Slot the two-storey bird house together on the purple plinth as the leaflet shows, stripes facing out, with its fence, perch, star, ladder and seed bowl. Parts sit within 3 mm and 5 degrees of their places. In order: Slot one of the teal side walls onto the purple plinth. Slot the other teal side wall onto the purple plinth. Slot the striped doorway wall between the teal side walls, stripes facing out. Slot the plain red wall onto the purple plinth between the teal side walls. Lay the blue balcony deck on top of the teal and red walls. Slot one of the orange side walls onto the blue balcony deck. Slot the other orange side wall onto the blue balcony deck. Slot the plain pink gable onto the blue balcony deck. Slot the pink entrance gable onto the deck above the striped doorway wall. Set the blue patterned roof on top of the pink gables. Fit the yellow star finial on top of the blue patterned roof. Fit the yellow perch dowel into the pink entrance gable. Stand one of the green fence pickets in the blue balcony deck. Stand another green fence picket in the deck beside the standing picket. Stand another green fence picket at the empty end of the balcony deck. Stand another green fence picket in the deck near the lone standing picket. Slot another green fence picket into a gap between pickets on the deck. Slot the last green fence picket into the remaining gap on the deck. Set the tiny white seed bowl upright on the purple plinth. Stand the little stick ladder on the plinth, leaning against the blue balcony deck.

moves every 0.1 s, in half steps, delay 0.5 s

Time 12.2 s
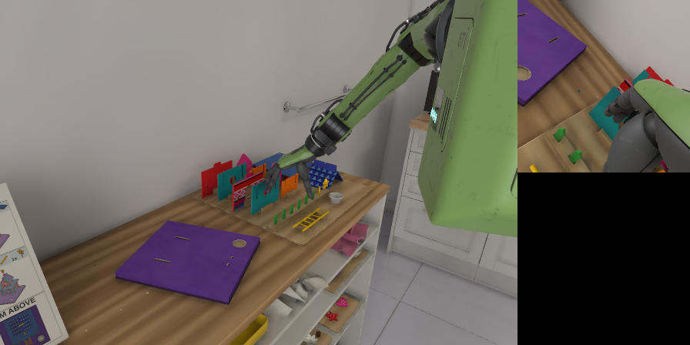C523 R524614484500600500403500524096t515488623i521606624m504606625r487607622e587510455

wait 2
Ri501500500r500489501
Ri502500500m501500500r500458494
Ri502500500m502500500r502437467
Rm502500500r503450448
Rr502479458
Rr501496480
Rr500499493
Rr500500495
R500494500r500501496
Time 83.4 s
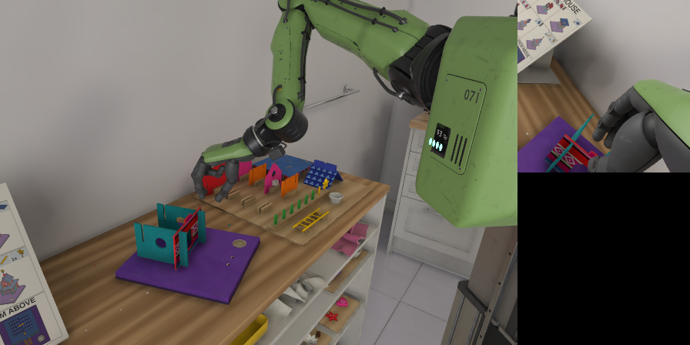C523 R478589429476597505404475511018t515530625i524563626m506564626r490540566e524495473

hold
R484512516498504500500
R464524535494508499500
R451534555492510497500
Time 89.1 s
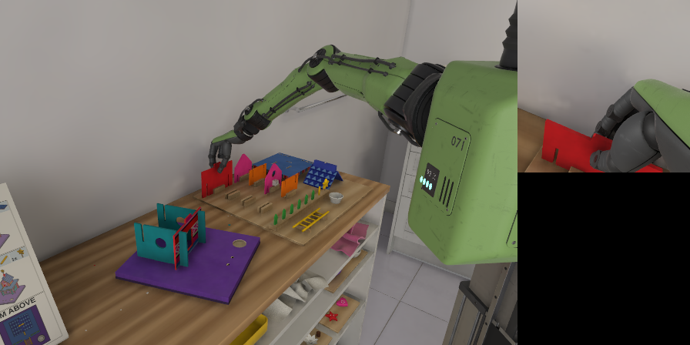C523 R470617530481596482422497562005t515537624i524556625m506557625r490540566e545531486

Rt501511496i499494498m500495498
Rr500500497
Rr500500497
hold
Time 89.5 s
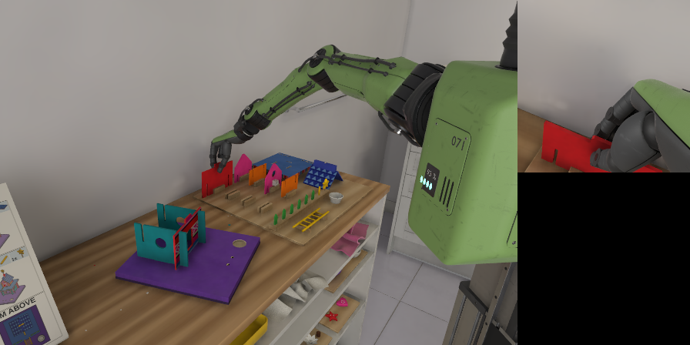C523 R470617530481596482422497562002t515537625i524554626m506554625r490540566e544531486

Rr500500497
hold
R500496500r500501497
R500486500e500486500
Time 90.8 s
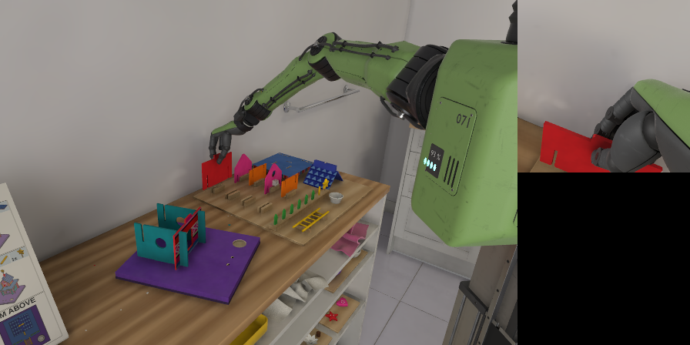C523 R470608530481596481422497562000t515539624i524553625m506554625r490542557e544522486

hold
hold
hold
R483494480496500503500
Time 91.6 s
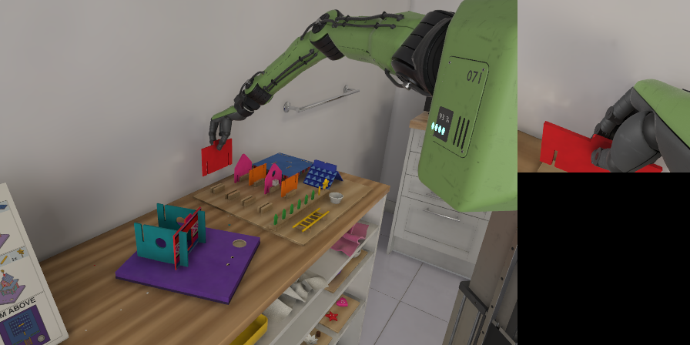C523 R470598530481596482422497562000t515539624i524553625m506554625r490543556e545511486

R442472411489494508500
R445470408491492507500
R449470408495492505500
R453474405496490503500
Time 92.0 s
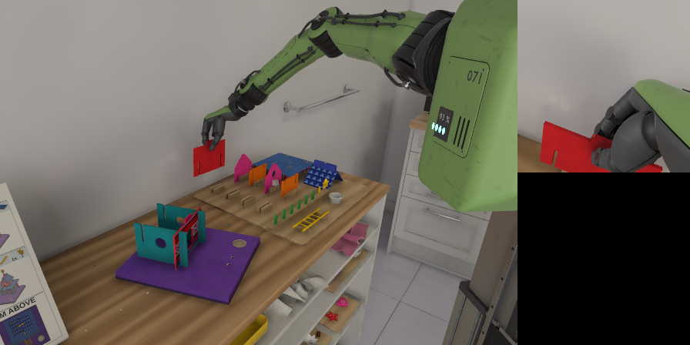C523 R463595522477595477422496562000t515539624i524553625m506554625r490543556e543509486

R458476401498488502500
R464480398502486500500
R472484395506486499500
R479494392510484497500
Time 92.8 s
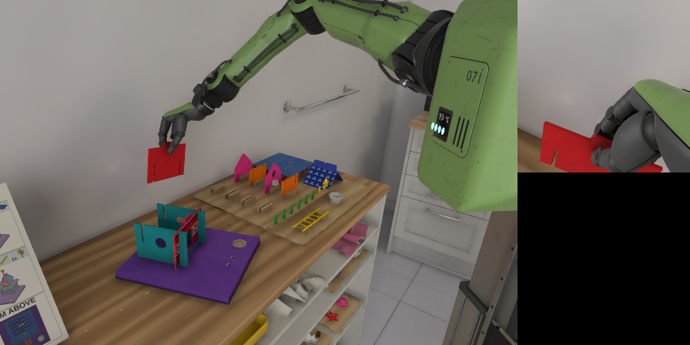C523 R441584481476591466415497552000t515539624i524553625m506554625r490543556e530495478

R509510446510488497500
R509506475
hold
R500498502
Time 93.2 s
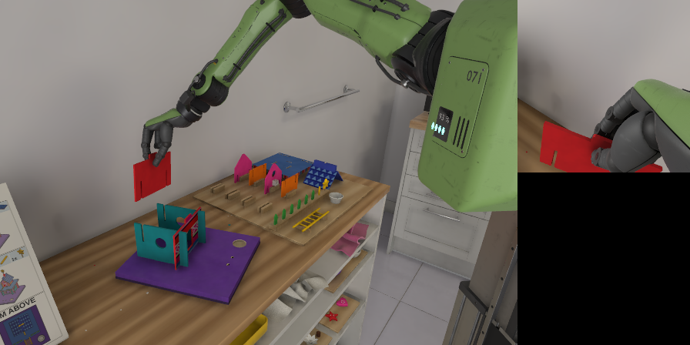C523 R439585458483594471409495540000t515539624i524553625m506554625r490543556e519487468

hold
hold
hold
R500486500496496501500
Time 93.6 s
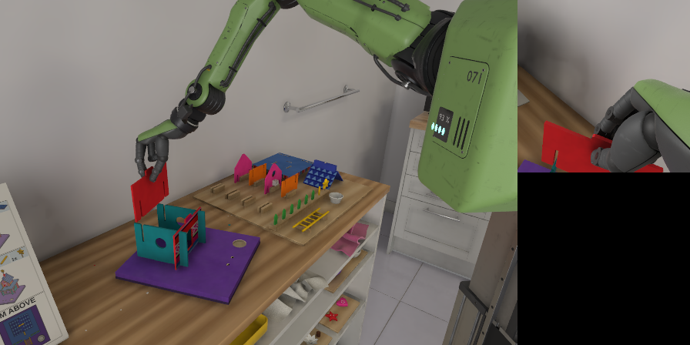C523 R441588445487597478405495531000t516539624i524553625m506554625r490543556e512484460

R500474502494494501500
R500480502
R500492500498498500500
hold
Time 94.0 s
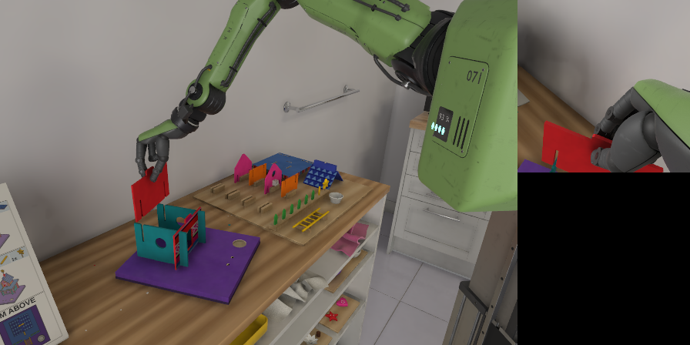C523 R441587445487597477405495532000t516539624i524553625m506554625r490543556e512484460

hold
hold
hold
R502504500m500496499
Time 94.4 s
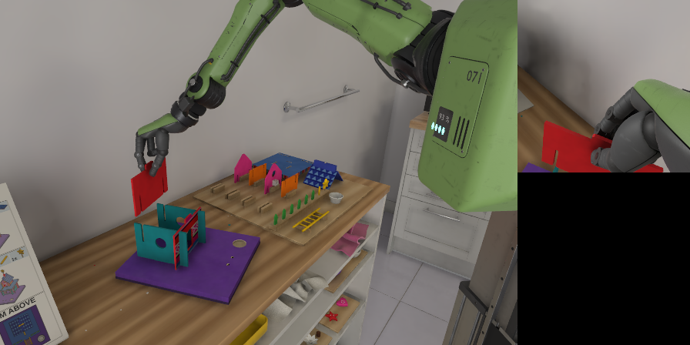C523 R441584445487596474404495529000t516539624i524553625m506554624r490543556e515483462

R502516500e502518502
R500534500e502534502
R498548500e496546497
R498554500e491546493
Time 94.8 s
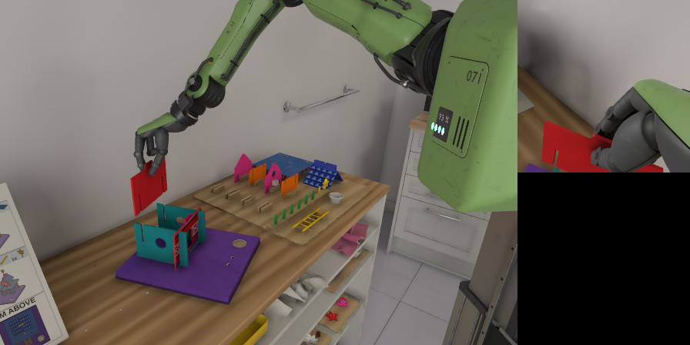C523 R440584445488596474404496529000t516539624i524553625m506554624r490543556e515483462

R498554498e493546495
R500548498e496544497
R500538500e504542503
R500526500e509534507
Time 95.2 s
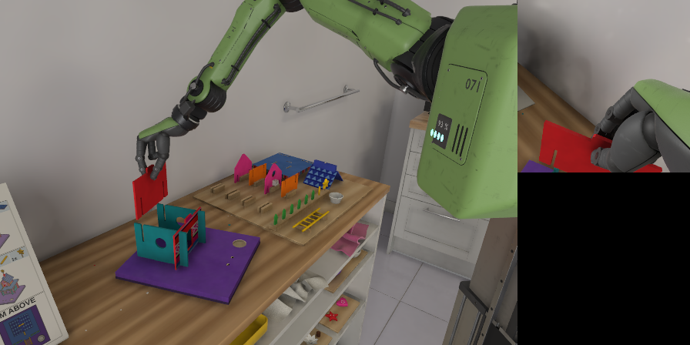C523 R441587445488596474404496529000t516539624i524553625m506554625r490543556e515487463

R500510500
hold
hold
hold
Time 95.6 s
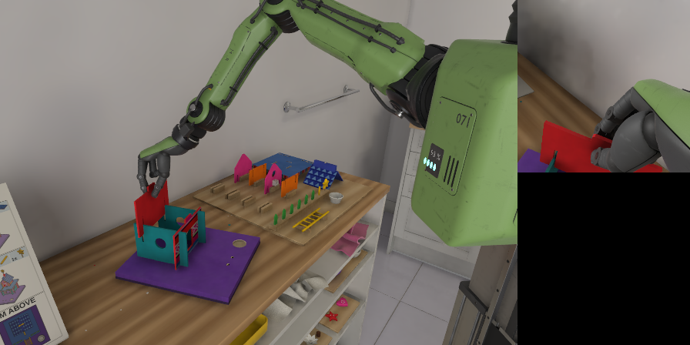C523 R441599445488596475404496529000t516539624i524553625m506554625r490543556e514497462

hold
R500502500
R500510500e500510500
R500518500e500518500
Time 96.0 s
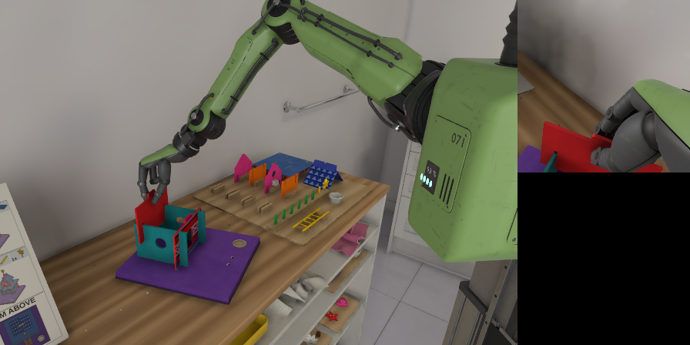C523 R440602446488596474404496529000t516539624i524553625m506554625r490543556e515501463

R500516500e500518500
hold
R500500498
hold
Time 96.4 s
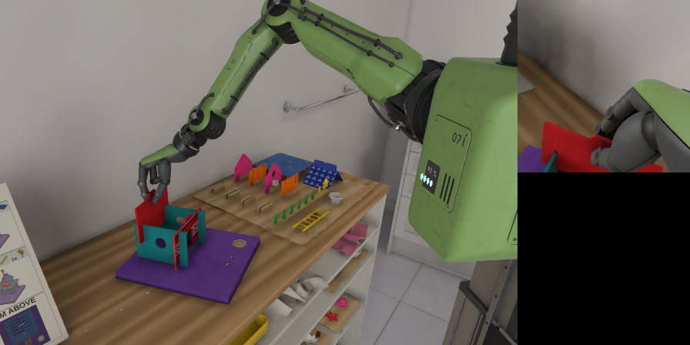C523 R441602445488596474404496529000t516539624i524553625m506554625r490543556e515501463

hold
hold
R500504500
R502516500e502516502
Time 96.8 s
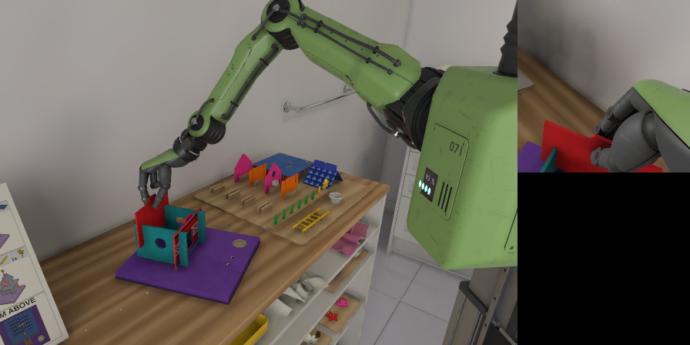C523 R440605446488596474404496529000t516539624i524553625m506554625r490543556e515504463

R500530500e503534504
R500542500e500542500
R498542500e500542500
R500532498e500532500
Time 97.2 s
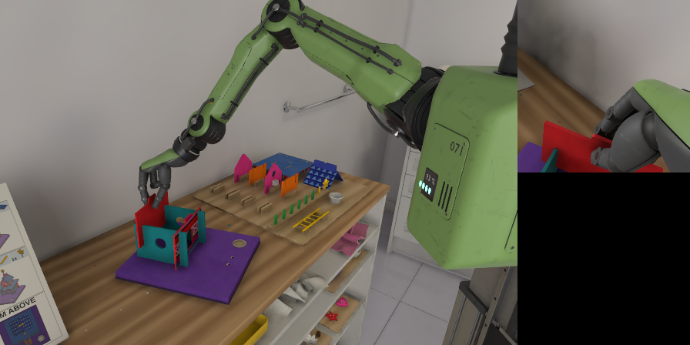C523 R440605445488596474404496529000t516539624i524553625m506554625r490543556e515504462

hold
hold
hold
hold
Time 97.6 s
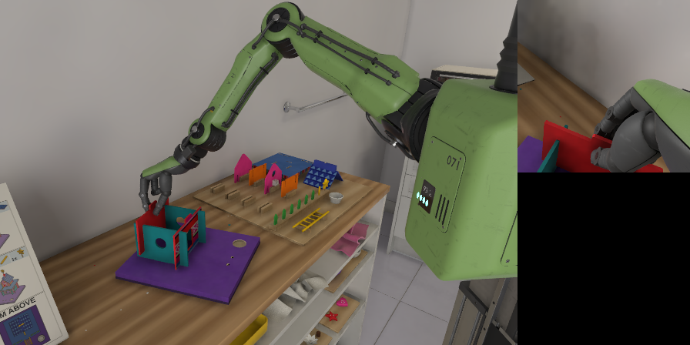C523 R441611446488596474404496529000t516539624i524553625m506554625r490543556e515510463

hold
Rt500507498i499496498
Rt500502499i500499499m500499499
Rt500499500i500501500m500501500
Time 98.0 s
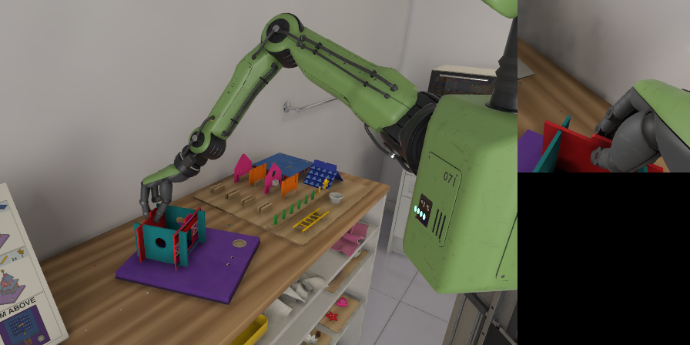C523 R441614445487596474404495529000t516539624i524553625m506554625r490543556e515514463

Rt500498500i500502500m500502500
Rt500497500i500503500m500503500
Rt500496500i500504500m500504500
R500500500t500494500i500508500m500507500r500498504
Ri500506500r500497506
Rr500498508
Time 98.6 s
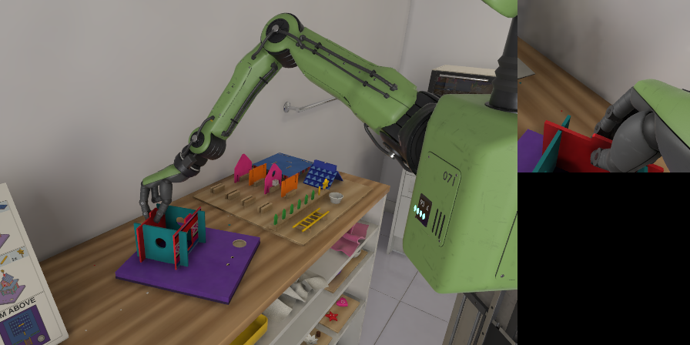C523 R441615445488596474404495529002t516538624i524554625m506555625r490543556e515514463

hold
Rr500500504
hold
hold
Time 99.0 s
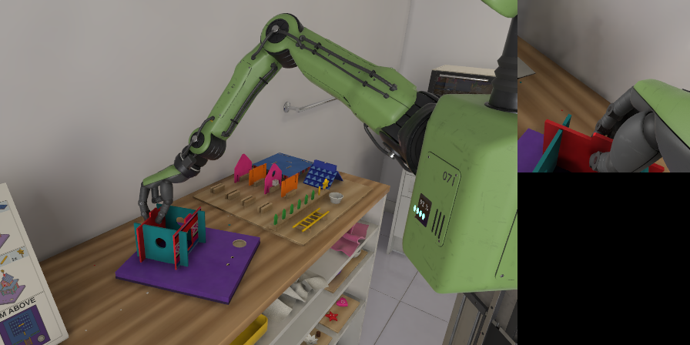C523 R441615445488596474404496529011t515534624i524559625m506559625r490542556e515514463

R500496500r500500501
R500488500e500490500
R500476500e500476500
R502464500e500464500
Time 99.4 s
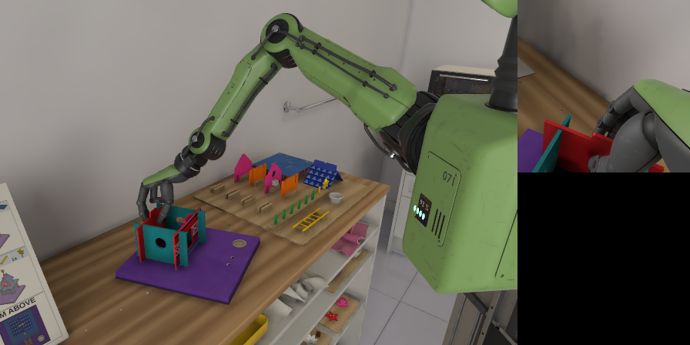C523 R441615445488596474404496529017t515531624i524563625m506563625r490540565e515514463

R502454498e504458503
R502444498e509454507
R500446500e507454505
R500450500e504456503
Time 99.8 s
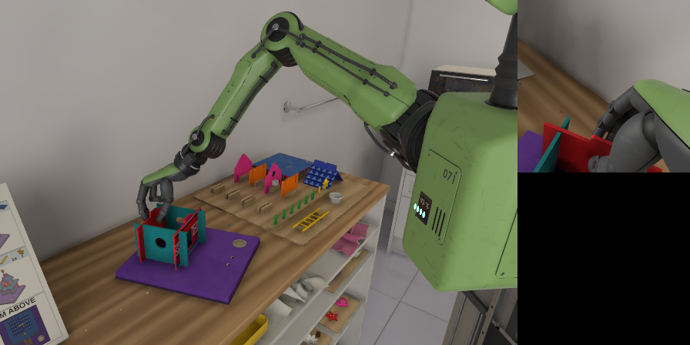C523 R440613445488596474404496529017t516531624i524563625m506563625r490540566e515513463

R500454500e500456500
R502452500e502456502
R502454500e502456502
R502452500e500456500
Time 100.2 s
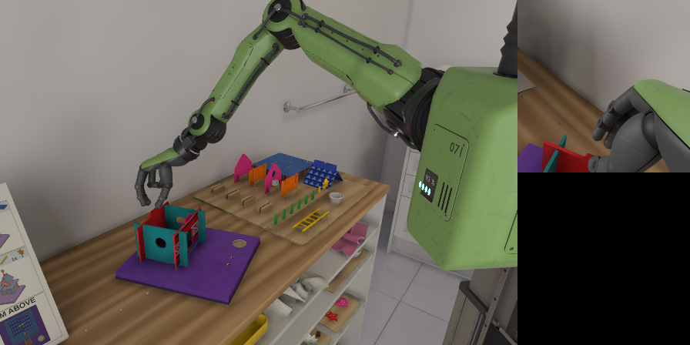C523 R440603445487595473404495528017t516531624i524563625m506563625r490540566e516504463

R500452500e500454500
R500452498e500456500
R502452498e502456500
R502454500e502456502
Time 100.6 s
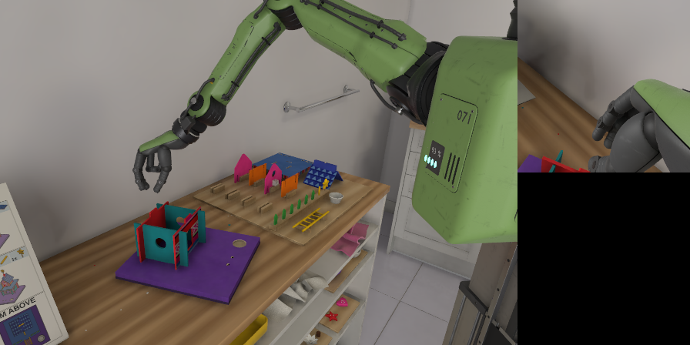C523 R440593445487595473404495528017t516531624i524563625m506563625r490540566e516494463

R502456500e498456498
R500466500e493458495
R500478500e493472495
R500490500e498488498
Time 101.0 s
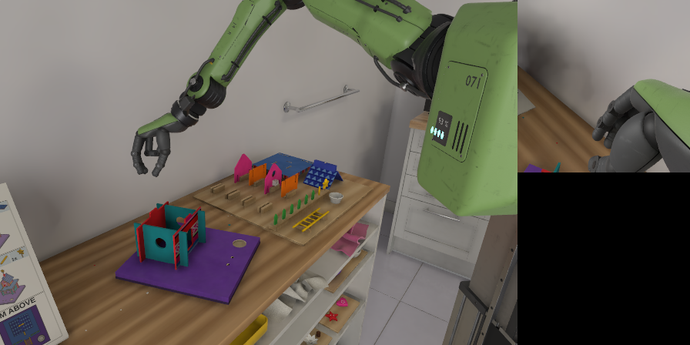C523 R440583445487595473404495528017t516531624i524563625m506563625r490540566e516484463

hold
hold
hold
Rt499495501i500506502m500503501r500500501
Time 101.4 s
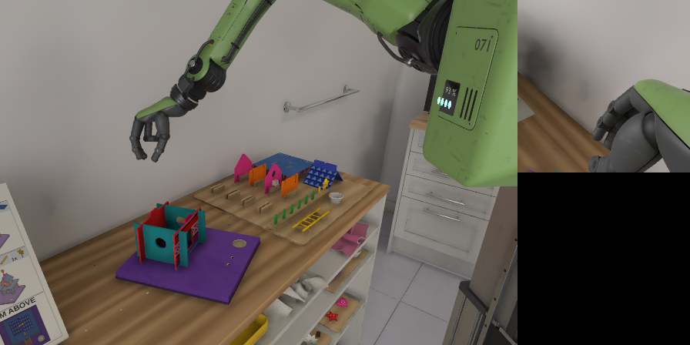C523 R441574445488596474404495529017t516531624i524563625m506563625r490540566e516474463

Rt499483502i499520503m500514502r500499513
Rt499468501i499530501m499526502r499507537
Rt500464498i497534497m498530501r497544553
Rt501474496m498528498r498561540
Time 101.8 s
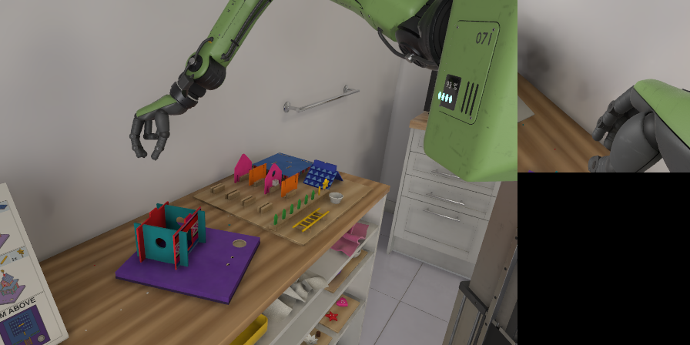C523 R441574446488596474404496529017t516531624i524563625m506563625r490540566e515473463

Rt501487497i498512497m499519497r499551516
R500500498r500524500
Rr500513498
hold
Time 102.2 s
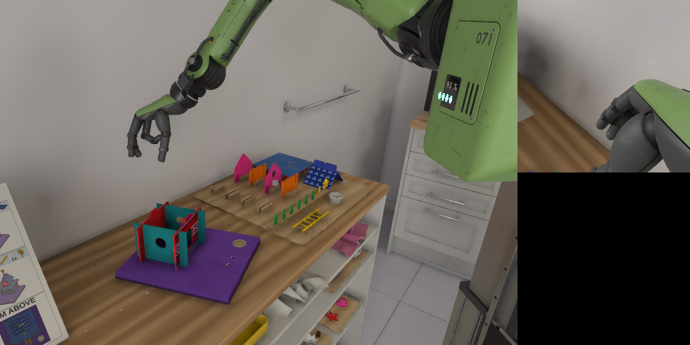C523 R441574445488596474404496529063t514507626i524588628m506583628r489541594e515473463

hold
hold
hold
hold
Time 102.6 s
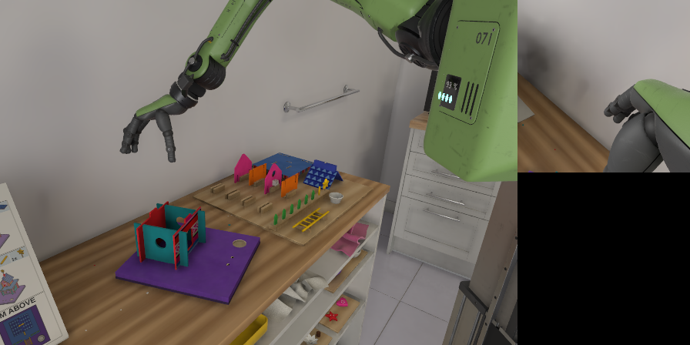C523 R441574445488596474404496529096t515488623i521606624m504606625r488600623e515473463

R496464482498486502500t500507501i500495501m500494500r500495500
R493428465495474505500
R496410458493468505500i500494501m500494501r500495500
R501416462495468505500t500505501m500499501r500496500
R501448478497480504500t499500500m500498500
R501482492
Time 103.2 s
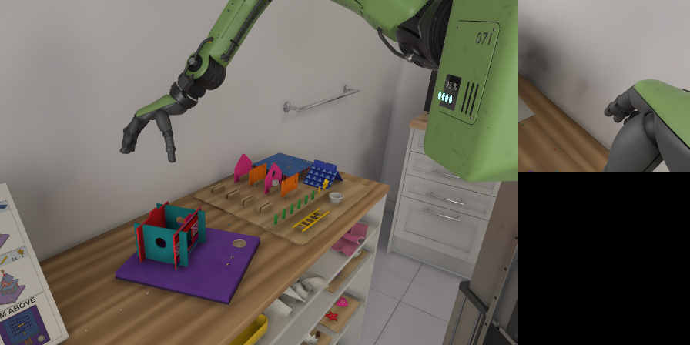C523 R441574445488596474404496529096t515488623i521606624m504607625r488607622e515473463

hold
Rt500499500
hold
B500500505
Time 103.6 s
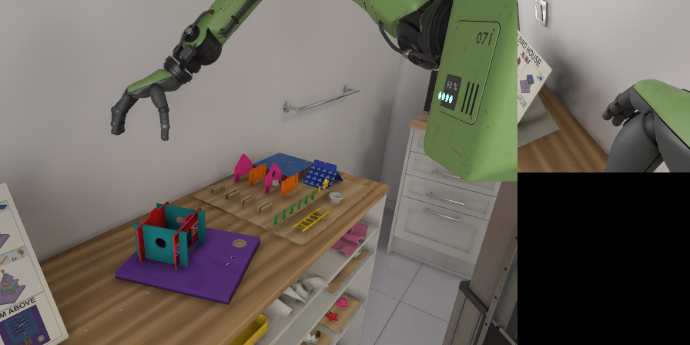C523 R440557437491594468401493508089t515496624i521599626m504600626r488600622e522466464

B500500516
B500500529
B500500540
R497500494 B500500549
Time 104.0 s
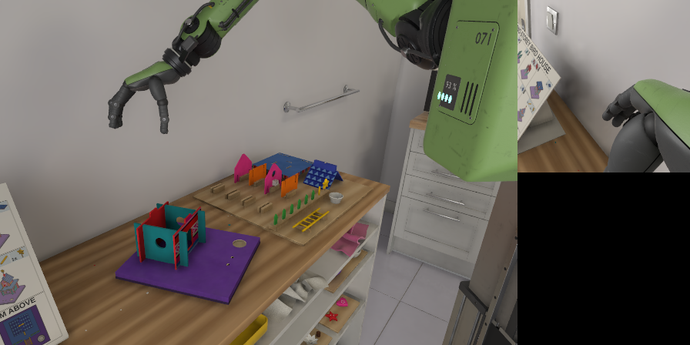C523 R440555436491594467400493505089t515495624i521599626m504599625r488599622e523465465

B501500558
B501500565
B500500571
B500500576
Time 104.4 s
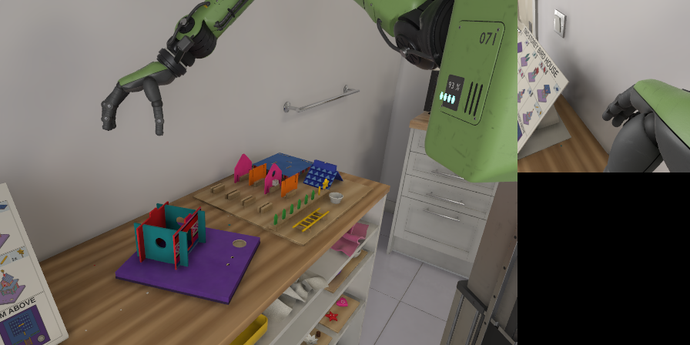C523 R438555430492594467400492501089t515495624i521599626m504599625r488599622e519465462

B501500579
B501500579
R499500496 B500500578
B500500575
